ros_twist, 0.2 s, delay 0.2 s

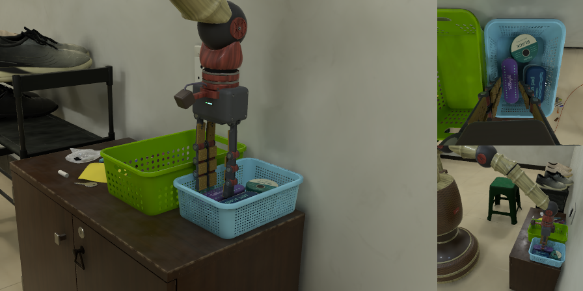R 816 1 63, 0 1 -100, 7 -100 -1, 44. Camera 230 -636 413, 64 70 -31, 74 -67 3

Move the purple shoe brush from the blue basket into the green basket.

twist: {linear: {x: -0.001, y: -0.001, z: -0.027}, angular: {x: 0.00, y: 0.00, z: 0.00}}
gripper: {position: 0.044}
